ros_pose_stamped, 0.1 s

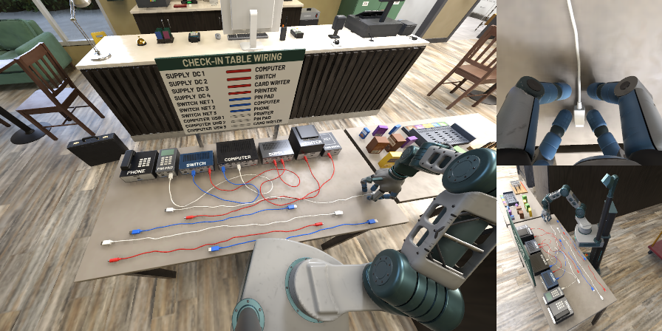R 509 -277 19, 0 -1 -100, 92 -38 1, 37, tips 0 -28 158, 28 0 157, 0 28 157, -28 0 157. Base. Head 16 54. Camera 10 183 720, 57 16 -81, 28 -96 0
pose: {position: {x: 0.5088, y: -0.2774, z: 0.0190}, orientation: {x: 0.832, y: 0.555, z: -0.002, w: 0.007}}
gripper: {position: 0.0371}
thumb: {thumb_x: 0.0000, thumb_y: -0.0278, thumb_z: 0.1575}
index: {index_x: 0.0279, index_y: 0.0000, index_z: 0.1574}
middle: {middle_x: 0.0000, middle_y: 0.0283, middle_z: 0.1572}
ring: {ring_x: -0.0281, ring_y: 0.0000, ring_z: 0.1574}
base: {forward: 0.0000, left: 0.0000, turn_left: 0.000}
head: {pan: 0.279, tilt: 0.941}

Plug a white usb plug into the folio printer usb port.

pose: {position: {x: 0.5086, y: -0.2774, z: 0.0191}, orientation: {x: 0.832, y: 0.554, z: -0.002, w: 0.006}}
gripper: {position: 0.0316}
thumb: {thumb_x: 0.0000, thumb_y: -0.0279, thumb_z: 0.1575}
index: {index_x: 0.0280, index_y: 0.0000, index_z: 0.1574}
middle: {middle_x: 0.0000, middle_y: 0.0223, middle_z: 0.1582}
ring: {ring_x: -0.0221, ring_y: 0.0000, ring_z: 0.1584}
